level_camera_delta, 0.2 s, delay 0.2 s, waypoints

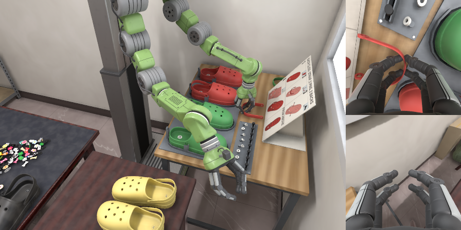R 169 696 428, 43 61 -66, -87 8 -49, 21, tips 18 -19 147, 18 19 147, -18 19 147, -18 -19 147. L 344 866 1022, 0 100 0, -100 0 -5, 0, tips 19 7 147, 18 -8 147, -18 -6 146, -18 8 146. Base. Camera 898, -2 66 75, 100 3 0

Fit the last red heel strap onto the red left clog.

R500500500500500500501t500500500i500500500m500500500r500500500 L508429609504503511500t499477487i500533479m500530481r500472483 B500500500
